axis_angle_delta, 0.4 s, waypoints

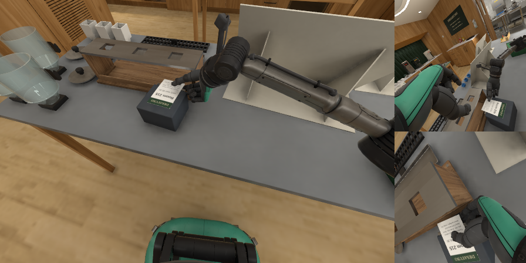R 563 111 82, 15 91 -38, 46 -41 -79, 16, tips 15 25 125, 16 68 126, 6 43 74, -9 40 66, -21 39 60. L 502 301 365, 8 -48 -87, -45 76 -46, 31, tips 15 -15 124, 15 -78 125, 6 -44 74, -10 -40 66, -22 -39 60. Base. Head 6 42. Camera 194 9 401, 53 8 -84, 10 -99 -3

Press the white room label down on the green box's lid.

right position: -0.5 0.8 1.3; rotation: -0.64 -0.77 0.06 16.9; gripper: 1.6; thumb: 0.0 0.0 0.0; index: 0.0 0.0 0.0; middle: 0.0 0.0 0.0; ring: 0.0 0.0 0.0; little: 0.0 0.0 0.0
left position: 0.0 0.0 0.0; gripper: 3.0; thumb: -0.1 0.0 0.0; index: 0.0 0.0 0.0; middle: 0.0 0.0 0.0; ring: 0.0 0.0 0.0; little: 0.0 0.0 0.0
base: 0.0 0.0 0.0
